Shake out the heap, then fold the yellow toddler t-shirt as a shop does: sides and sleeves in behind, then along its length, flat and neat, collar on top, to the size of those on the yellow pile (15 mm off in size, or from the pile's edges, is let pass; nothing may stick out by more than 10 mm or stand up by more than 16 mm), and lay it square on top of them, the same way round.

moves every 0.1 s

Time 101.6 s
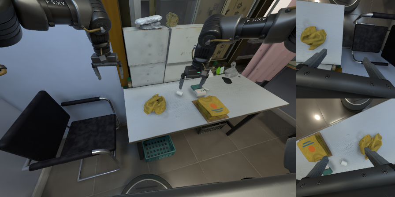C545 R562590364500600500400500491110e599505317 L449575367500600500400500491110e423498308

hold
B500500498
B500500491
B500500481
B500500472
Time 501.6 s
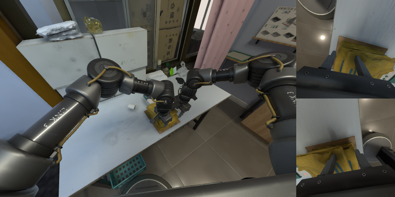C545 R549639353489599499550504413056e602540326 L522639336507599509446496584056e464543318

R496500505 L496500505
R497500506500500500507 L496500505500500500508
R497500505 L497500505
R497500505500500500508 L497500505500500500507
R497500505 L497500505
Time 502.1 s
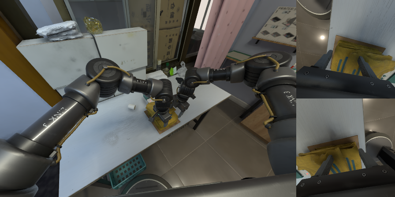C545 R547639355489599499550504413079e600540327 L521639338507599509446496584078e463542319

R497500505500500500507 L497500505500500500508
R497500504 L497500504
R498499504500500500508 L497500504500500500507
R498499504 L497500504
R498500504500500500507 L498500503500500500508
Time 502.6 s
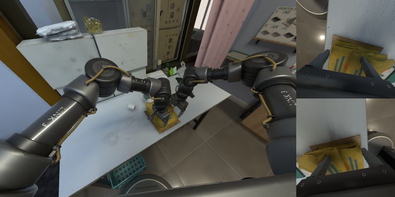C545 R546639358489599498550504413094e598540328 L519639340507599509446496584093e462543319

R498500503 L498500503
R498500503500500500507 L498500502500500500507
L498500502
R499500502
R499500501 L499500501
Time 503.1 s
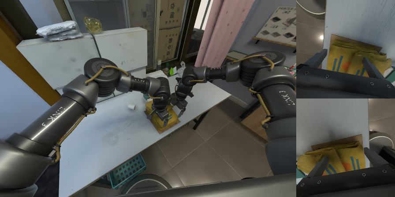C545 R545639359489599498550504413107e597540329 L519639342507599509446496584108e461543319

hold
hold
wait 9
R500500499 L501500499
R501500498 L501500498
R502500497 L502500497
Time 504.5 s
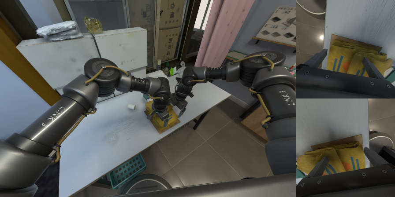C545 R545639358489599498550504413108e597540329 L519639341507599509446496584108e462543319

R502500496 L502500496
R502500495 L503500496
R503500495 L503500495
R503500495 L503500495
R503500495 L503500495
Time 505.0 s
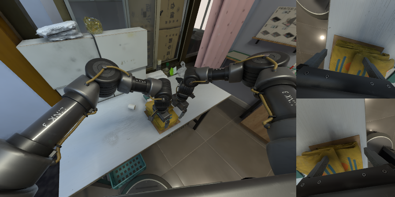C545 R547639356489599498550504413108e599540328 L520639339507599509446496584108e462543319

R503500495 L503500495e503498499
R503500495 L503500495e503497499
R503500494 L502499496
R502500495 L502500496
R502500496 L502500497
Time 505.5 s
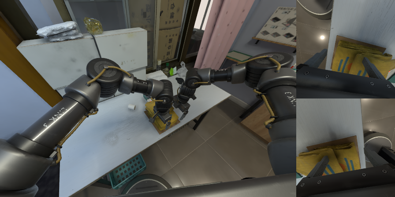C545 R548640354489599498550504413108e602541327 L522639337507599509446496584108e464542318

L502500497
hold
hold
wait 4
R500500499 L500501500
R500501499
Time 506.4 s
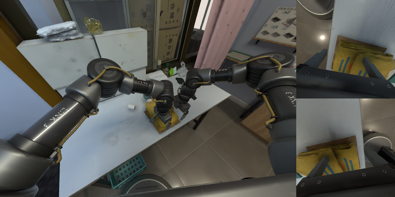C545 R548640353489599498550504413108e602541327 L522640337507599509446496584108e464543318

R501501499 L500501499
R501501498 L501501498
R502500497 L501500496
R502500496 L502500496
R503500496 L502500496
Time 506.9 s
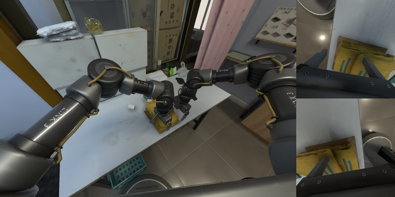C545 R549640352489599499550504413108e603541326 L522640335507599509446495584108e464543318

R502500495 L503500495
R503500494 L503500495
R503500494 L503500495
R503500495 L503500495
R503500495 L503500494
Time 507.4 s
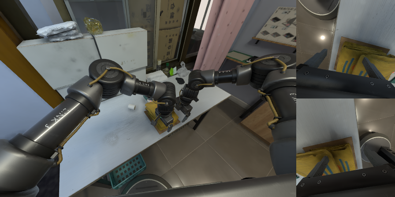C545 R550640350489599499550504413108e605541325 L524640333507599509446496584108e465543318

R503500495 L503500495
R503500495 L502500495
R503500495 L502500496
R502500495 L502500496
R502499496 L501500497
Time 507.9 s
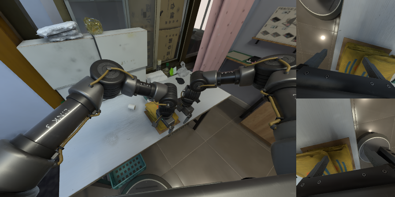C545 R552640347489599498550504413108e607541324 L525640331507599509446496584108e466543318

Re501496499 L501500497
R501500499
hold
hold
hold
R499495500500500500496 L499495501500500500496
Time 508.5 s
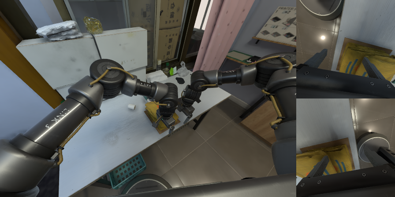C545 R552639347489599498550504413108e607539324 L525639330507599509446496584108e466543317

R499490501500500500493 L499490501500500500492
R499487502 L499487502
R499488502500500500490 L499488502500500500490
R498492504 L498492504
R496496506501501500489 L496496507501500501490e498493500
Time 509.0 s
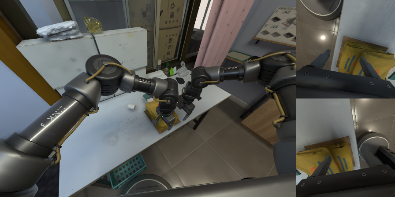C545 R552634348489599499550504413084e607536324 L525634332507599509446496584083e465539318

R494498510 L495499510501501501500e499495500
R492499511502500501491 L494499511501501501490e499496500
R492499512 L494499512501501501500
R492499513502500501490 L493499514502501501490
R493499513502501501500 L494499513502502501500
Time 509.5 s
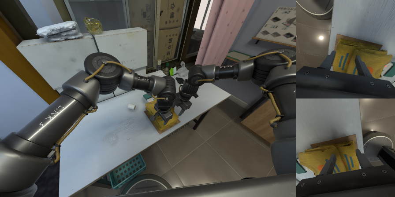C545 R548634354487599501549508413060e604537325 L522634338505599512448492585059e465538318

R493500512502501501490 L494500512502502501491
R494500510 L495499510502501501500
R495500508502500501500 L496500508502501501497
R497503505502500501500 L497503506
R498507503502500501495 L498507503502500501500
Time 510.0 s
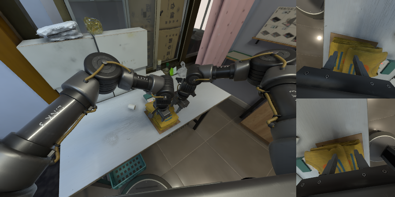C545 R546635358486599504548511413045e602538326 L520635342504599514450489586047e464538318

R499510502502500501500 L499511502502500501500
R499512502502501501497 L499512501502500501495
R500512501502501501500 L499511501502500501500
R499510500502500501500 L499509501502500501500
R500505500 L500506500
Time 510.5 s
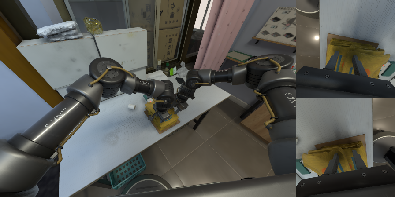C545 R545640359484598508548514413042e603542326 L519640343502598518450486585042e466542318

hold
hold
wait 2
R499500501500500501497 L500500501501500500497
R499500501501500501500 L499500502
R499500502502501501500 L499500502502499501497
